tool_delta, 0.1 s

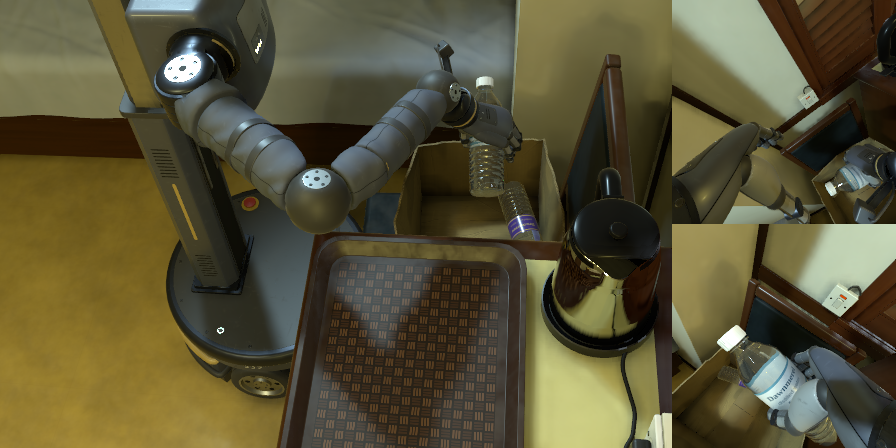R 130 1285 1099, -10 97 21, 100 10 2, 47, tips 15 16 124, 21 77 125, 4 78 125, -13 80 121, -28 87 110. L 147 993 1185, 0 100 0, -99 0 13, 96, tips 15 12 123, 21 -106 124, 4 -106 125, -13 -107 122, -28 -104 102. Camera 2189, -9 81 59, 99 11 0

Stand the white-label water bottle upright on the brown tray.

R482476452493509513485t500535490i499480495m500487497r500495500l500499500 L500500499500500500500
